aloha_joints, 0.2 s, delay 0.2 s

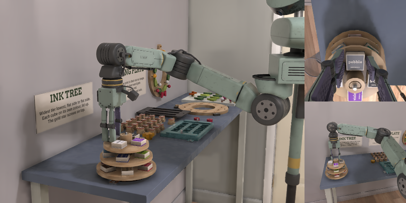R joints 24 111 -83 86 -69 98 -99, 727 205 123, 0 0 -100, -28 -96 0, 42. Torso joints 560. Camera 445 1316 450, 14 -97 -19, -99 -14 0
[0.415, 1.931, -1.455, 1.504, -1.213, 1.702, -1.724, 0.35, 0.560]

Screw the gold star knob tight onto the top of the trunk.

[0.490, 1.963, -1.405, 1.524, -1.179, 1.741, -1.732, 0.35, 0.560]
